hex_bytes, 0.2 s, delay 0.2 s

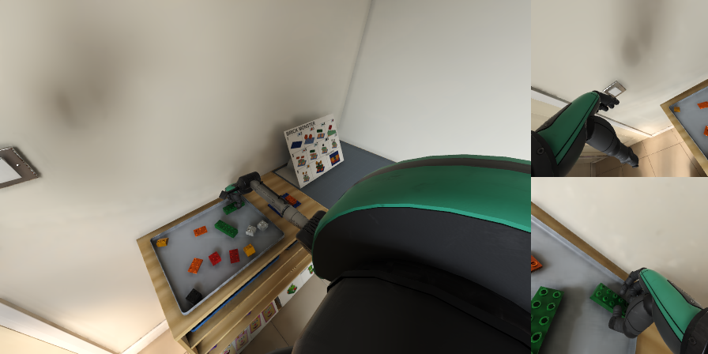R -132 617 595, -1 100 0, -66 -1 75, 12, tips 18 28 106, 18 66 108, 6 43 74, -10 40 66, -21 39 60. L -394 123 203, -1 100 0, 71 1 -70, 96, tips 15 12 123, 21 -106 124, 4 -106 125, -13 -107 122, -28 -104 102. Base. Head -45 37. Camera 644, 1 61 79, 100 -2 0

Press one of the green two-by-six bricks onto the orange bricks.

7FC805813800800800E0B800800800800800800800800800800800800800800800800800800800800800000800800800800800800800800800800800800800800800800800800800800
